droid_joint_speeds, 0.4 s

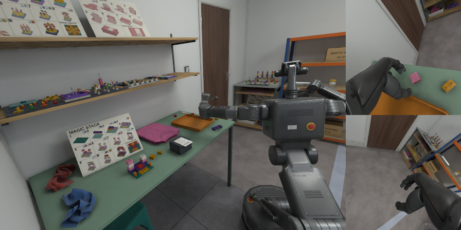R joints 66 69 -28 130 68 -96 47, 450 -301 133, 0 0 -100, 100 0 0, 44, tips 15 17 125, 24 76 125, 6 76 125, -10 40 66, -21 39 60. L joints 93 69 -74 80 76 -62 17, 612 479 66, 0 0 -100, -100 -8 0, 53, tips 15 -13 124, 23 -80 126, 6 -81 125, -10 -40 66, -21 -39 59. Torso joints 154. Base. Camera -1001 627 648, 93 11 -34, 8 -99 -9

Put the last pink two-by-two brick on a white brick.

[0.00, 0.00, 0.00, 0.00, 0.00, 0.00, 0.00, 0.54, 0.000, 0.000, 0.000, 0.000, 0.000, 0.000, 0.000, 0.000, 0.000, 0.000, 0.000, 0.000, 0.000, 0.000, 0.000, -0.10, -0.06, 0.00, -0.01, -0.05, 0.11, 0.03, 0.44, 0.000, 0.000, 0.000, 0.000, 0.000, 0.000, 0.000, 0.000, 0.000, 0.000, 0.000, 0.000, 0.000, 0.000, 0.000, 0.000, 0.000, 0.000, 0.000]
